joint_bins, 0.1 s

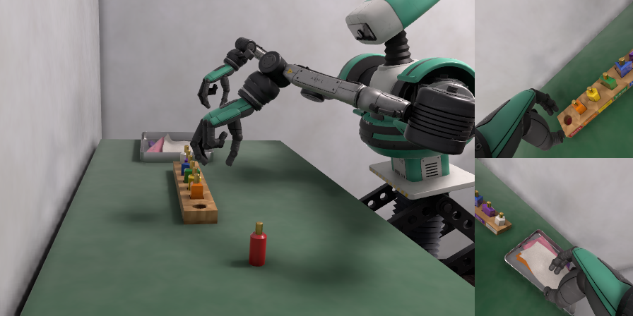R joints 64 75 -28 107 79 -79 13, 543 -359 170, -1 0 -100, 98 20 -1, 32, tips 15 23 124, 23 70 125, 7 70 125, -10 40 66, -21 39 60. L joints 101 67 -78 116 64 -74 49, 563 238 133, 4 2 -100, -100 3 -4, 37, tips 15 -21 125, 24 -73 125, 7 -73 125, -10 -41 66, -22 -39 59. Torso joints 158. Base. Camera 618 1174 370, -10 -97 -24, -99 9 5

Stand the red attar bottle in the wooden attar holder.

128 128 128 128 128 128 128 86 128 128 128 128 128 128 128 128 128 128 128 128 128 128 128 127 137 130 130 132 129 123 97 128 128 128 128 128 128 128 128 128 128 128 128 128 128 128 128 128 128 128
